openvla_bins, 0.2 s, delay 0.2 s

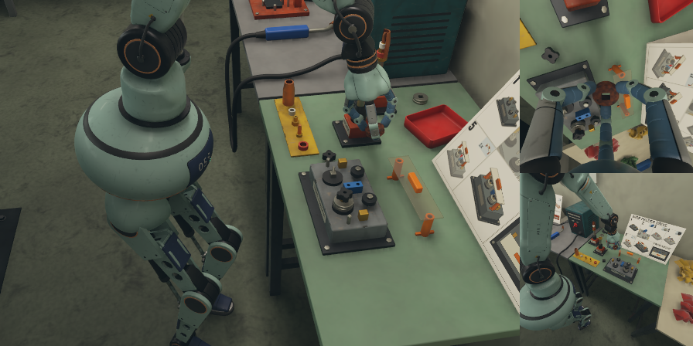R 246 -99 1124, 28 75 59, 78 17 -60, 34, tips 0 -25 146, 21 12 146, -23 12 146. Base. Camera 828, 0 -73 -68

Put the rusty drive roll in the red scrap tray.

158 116 150 137 140 134 35 128 128 128 128 128 128 128 128 128 128 128 128
